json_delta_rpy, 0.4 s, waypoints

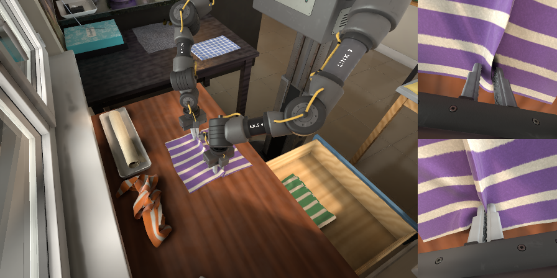R 489 -34 815, 0 14 -99, 100 -4 0, 2. L 495 169 819, 0 0 -100, -100 1 0, 20. Camera 783 602 1606, -32 -57 -76, -86 51 -1

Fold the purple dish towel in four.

{"right": {"position": {"x": 0.3, "y": -0.1, "z": -1.3}, "rotation": {"roll": 0.0, "pitch": -0.1, "yaw": 0.0}, "grip": 0.03}, "left": {"position": {"x": -0.7, "y": 0.6, "z": -0.2}, "rotation": {"roll": 0.0, "pitch": 0.1, "yaw": 0.0}, "grip": 0.09}}
